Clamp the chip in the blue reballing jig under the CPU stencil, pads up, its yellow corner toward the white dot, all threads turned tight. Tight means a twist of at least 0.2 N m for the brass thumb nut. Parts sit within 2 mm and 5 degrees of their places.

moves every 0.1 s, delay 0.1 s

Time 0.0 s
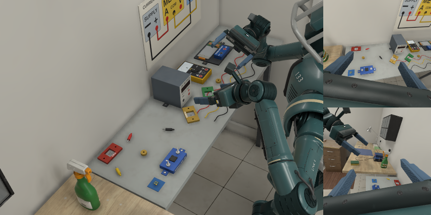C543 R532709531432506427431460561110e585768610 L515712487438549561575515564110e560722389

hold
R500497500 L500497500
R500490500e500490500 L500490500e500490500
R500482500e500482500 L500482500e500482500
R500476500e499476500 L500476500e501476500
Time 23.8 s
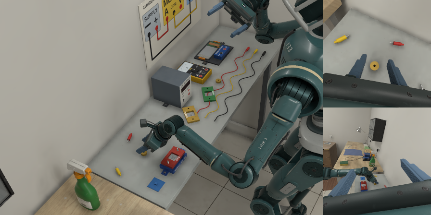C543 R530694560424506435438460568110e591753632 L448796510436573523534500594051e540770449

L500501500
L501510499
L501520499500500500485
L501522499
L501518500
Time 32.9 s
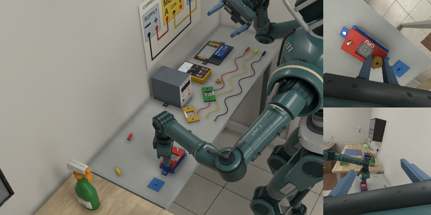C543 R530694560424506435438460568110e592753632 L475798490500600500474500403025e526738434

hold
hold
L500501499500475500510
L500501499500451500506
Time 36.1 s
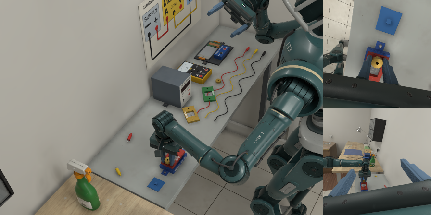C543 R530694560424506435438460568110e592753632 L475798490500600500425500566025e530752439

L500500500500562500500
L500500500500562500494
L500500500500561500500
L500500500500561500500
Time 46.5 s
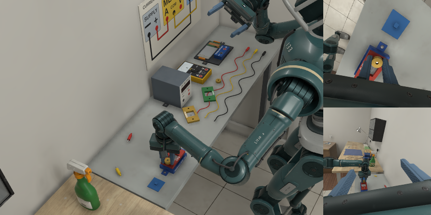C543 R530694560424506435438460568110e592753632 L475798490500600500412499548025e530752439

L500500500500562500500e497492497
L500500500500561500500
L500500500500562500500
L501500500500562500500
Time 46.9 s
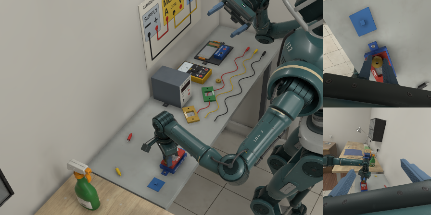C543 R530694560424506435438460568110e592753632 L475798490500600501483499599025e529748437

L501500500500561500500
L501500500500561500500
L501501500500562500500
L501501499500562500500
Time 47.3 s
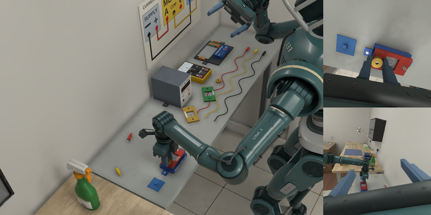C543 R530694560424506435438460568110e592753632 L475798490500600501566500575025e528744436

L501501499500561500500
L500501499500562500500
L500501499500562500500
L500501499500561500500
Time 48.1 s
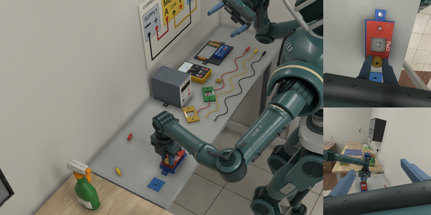C543 R530694560424506435438460568110e592753632 L475798490500600500559500419025e526739435

L500501499500562500500
L500501499500562500500
L500501499500557500500
L500501500500536500500
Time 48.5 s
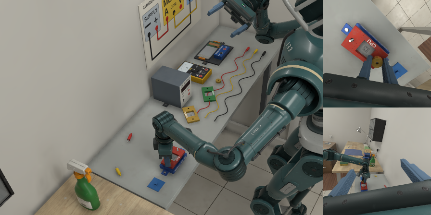C543 R530694560424506435438460568110e592753632 L475798490500600500475500403025e526737434

L500501500500514500500
hold
hold
L500501500500476500510
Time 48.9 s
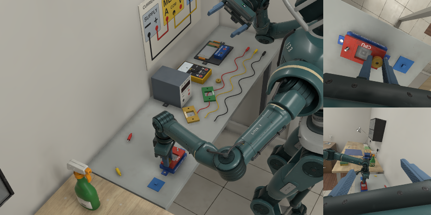C543 R530694560424506435438460568110e592753632 L475798490500600500463500407025e526737434

L500501500500451500506
L499500500500440500500
L500499500500440500500e502507501
L500499501500439500500
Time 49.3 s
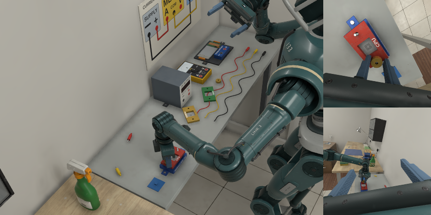C543 R530694560424506435438460568110e592753632 L475798489500600500539500408031e526739435

L500500501500440501500
L500500500500440501500
L500500500500440500500
L500500500500440500500
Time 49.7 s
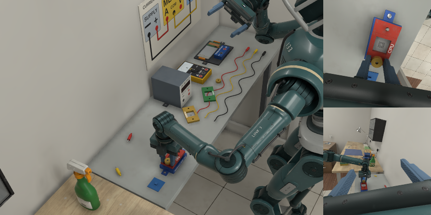C543 R530694560424506435438460568110e591753632 L475798490500600500596500471031e527741435

L500500500500439500500
L500500500500440500500
L500500500500440500500
L500500500500440500500
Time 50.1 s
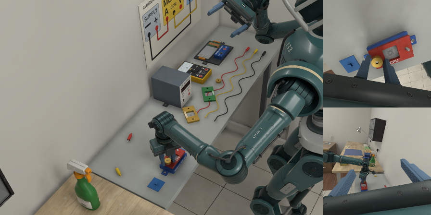C543 R530694560424506435438460568110e591753632 L475798490500600500583500555031e527743435

L500500500500440500500
L500500500500440500500e503510504
L500499500500439500500
L500500500499439500500
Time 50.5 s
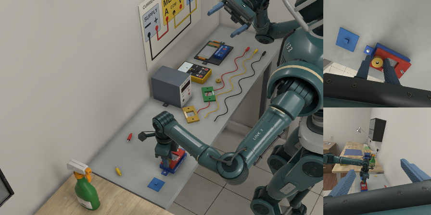C543 R530694560424506435438460568110e592753632 L475798490500600501510499599031e529747436

L500500500499440500500
L499500501500440500500
L500500500500440500500
L500500500500440500500
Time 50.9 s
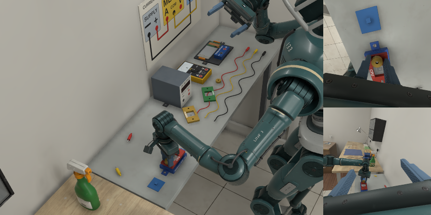C543 R530694560424506435438460568110e592753632 L475798490500600500430500571031e530750438

L500500500500440500500
L500500500500439500500e504514507
L500500500500448500483
L500500500500488500500
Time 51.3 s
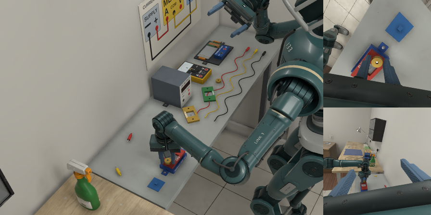C543 R530694560424506435438460568110e591753632 L475798490500600501400500496026e531755441

L500500500500531500500
L500500500500554500500
L500500500500558500500
L500500500500558500500
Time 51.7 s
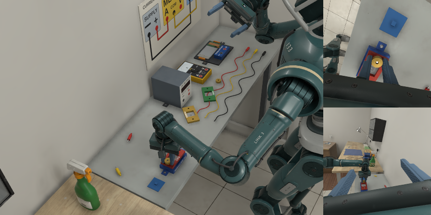C543 R530694560424506435438460568110e591753632 L475798490500600501416500554025e530751439

L500500500500558500500
L500500500500559500500
L500500500500559500500
L500500500500558500500
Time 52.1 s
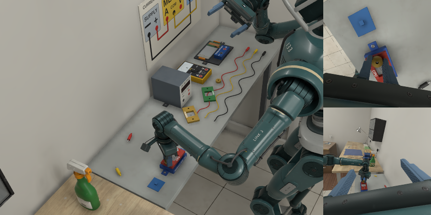C543 R530694560424506435438460568110e591753632 L475798490500600500485500599025e528747437

L500500500500558500500
L500500500500558500500e499495498
L500500500500559500500
L500500500500559500500
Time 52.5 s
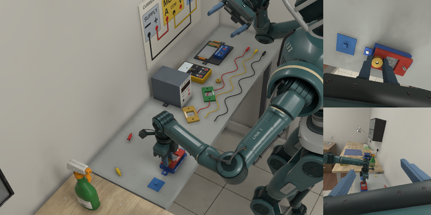C543 R530694560424506435438460568110e591753632 L475798490500600500564500577025e528744436

L500500500500558500500
L500500500500558500500
L500500500500558500500
L500500500500558499500
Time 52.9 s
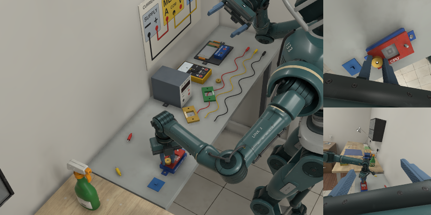C543 R530694560424506435438460568110e592753632 L475798490499600500600501503025e527742435

L500500500500559499500
L500500500500558500500
L500500499500558500500
L500500499500558500500
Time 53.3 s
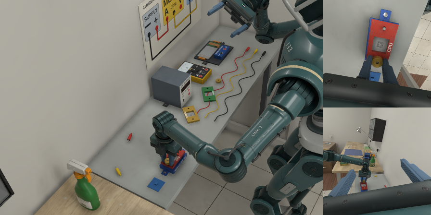C543 R530694560424506435438460568110e592753632 L475798490500600500568500427025e526739435

L500500500500559499500
L500500500500558499500
L500500500500554500500
L500500500500535500500
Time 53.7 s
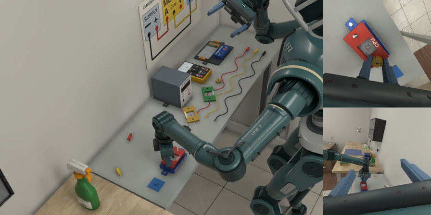C543 R530694560424506435438460568110e592753632 L475798490500600500492500400025e526738434

hold
hold
hold
L500500499500513500500
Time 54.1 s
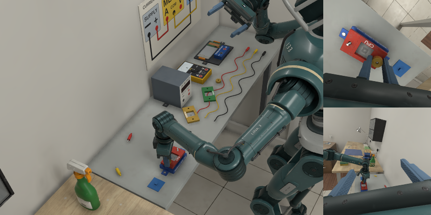C543 R530694560424506435438460568110e592753632 L475798490500600500481500402025e526738434

L500500499500524500500
L500500499500519500500
hold
hold
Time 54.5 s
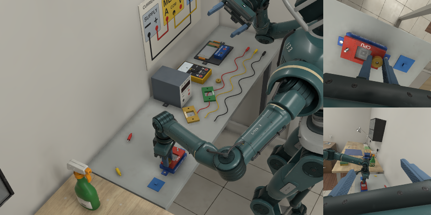C543 R530694560424506435438460568110e592753632 L475798490500600500459500409025e526737434

hold
L500500500500513500500
L500500500500523500500
L500500500500518500500
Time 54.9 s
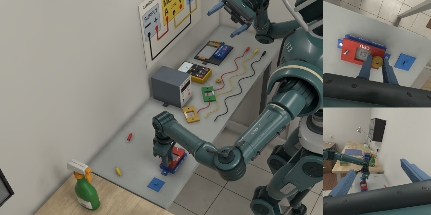C543 R530694560424506435438460568110e592753632 L475798490500600500445500417025e525737434

hold
L500500499500502500500
hold
hold
L500500500500501500518
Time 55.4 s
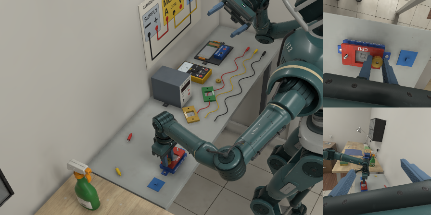C543 R530694560424506435438460568110e592753632 L475798490500600500440500420025e525737434

L500498500500502500500
L500486500500501500500
L502473503501498500500
L512465515504491499500
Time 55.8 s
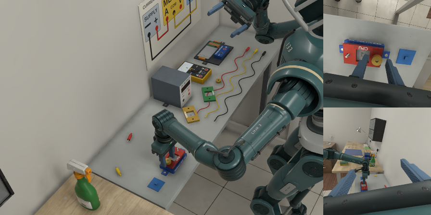C543 R530694560424506435438460568110e592753632 L475792490500600501440500420043e525735433

L524466529507484497500
L535478541510477496500
L542492549512473494500
L545499553513471492500
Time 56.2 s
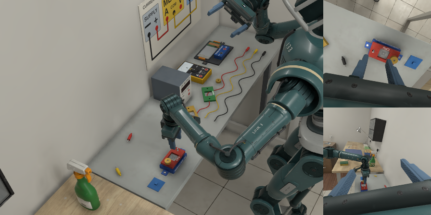C543 R530694560424506435438460568110e592753632 L488783506502599515467514407043e525735433

L544499554513471491503e500519509
L543499555513471489500
L541500556513471488500
L538500558512472487500
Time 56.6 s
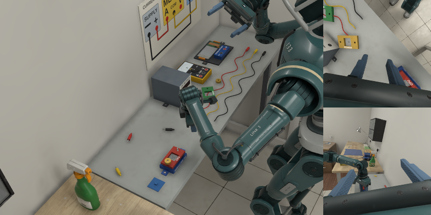C543 R530694560424506435438460568110e592753632 L506783529506594535511534407046e524744439

L535500559512474486500
L532501561512474484500
L529501562511475483503
L525502563510477482500
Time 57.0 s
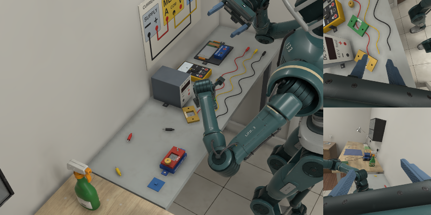C543 R530694560424506435438460568110e591753632 L519783555509585553552541425047e524757455

L523503564510478482500
L520503564510478482500
L518503564510479481500
L516504565509481480500e523526550
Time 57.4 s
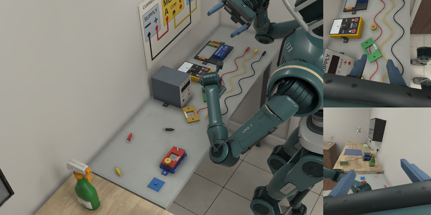C543 R530694560424506435438460568110e591753632 L528784583511573568581532452049e528769475

L515504565509482480500
L515504563509483480500
L513505559508485481500
L510511547506489484500
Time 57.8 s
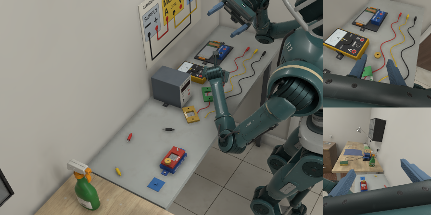C543 R530694560424506435438460568110e592753632 L534786610513560579596510476049e539777496

L507518532504492489500
L503522516502495494500
L501522506
L499515501
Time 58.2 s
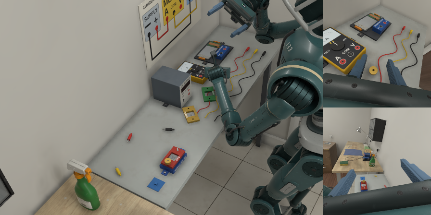C543 R530694560424506435438460568110e592753632 L536794619513555582599500484049e545779501

L499506500500500500500
L499501500
hold
L500501500
L500508499
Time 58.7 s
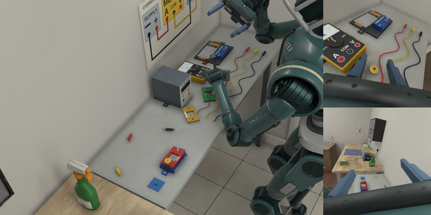C543 R530694560424506435438460568110e592753632 L536795619514555582599500484049e545779501

L500515499500500500495
L500518499
L500516499500500500491
L500514500
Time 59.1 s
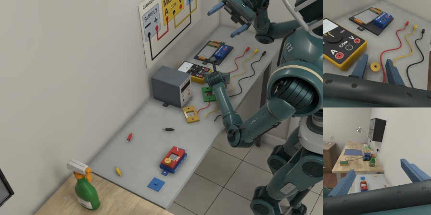C543 R530694560424506435438460568110e592753632 L536801619514555582599500484040e546780500

L500511500
L500506500
L500502500
hold
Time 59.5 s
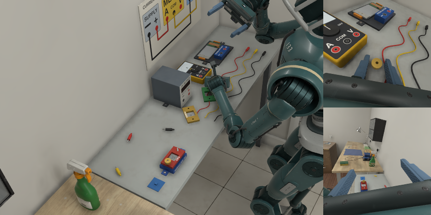C543 R530694560424506435438460568110e592753632 L536805619514555583599500484037e547780500

L500500500500500500481
hold
hold
hold
